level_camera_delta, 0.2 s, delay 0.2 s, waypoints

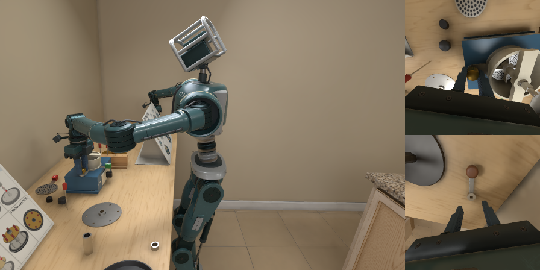R -325 537 1803, 14 98 11, -65 0 76, 44. L -463 497 859, 2 100 0, 23 0 97, 25. Base. Camera 606, 3 33 94, 100 -8 0

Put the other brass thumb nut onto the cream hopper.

R500500500 L498499502501605501475 B500500500
